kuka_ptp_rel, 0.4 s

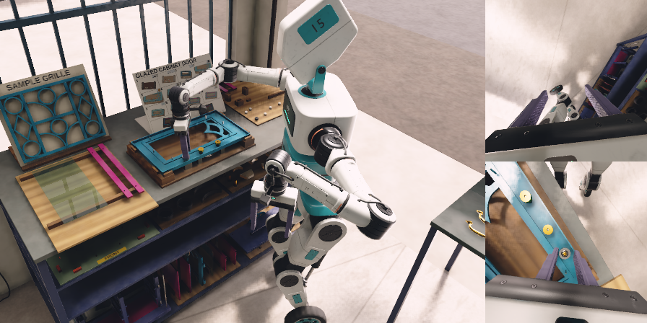R joints 91 20 -89 72 96 -92 -121, 529 -92 92, -7 5 -100, 12 99 4, 39. L joints 99 101 -77 131 104 -108 -79, 260 419 169, 0 0 -100, 94 -35 0, 95. Torso joints 368. Base. Camera 465 1294 1123, -10 -78 -61, -100 9 4

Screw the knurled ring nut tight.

R: PTP_REL {A1 0.17, A2 -0.11, A3 -0.43, A4 2.41, A5 -3.32, A6 0.15, A7 -29.47}
L: PTP_REL {A1 0.03, A2 -0.05, A3 0.05, A4 -0.05, A5 0.05, A6 -0.08, A7 0.02}
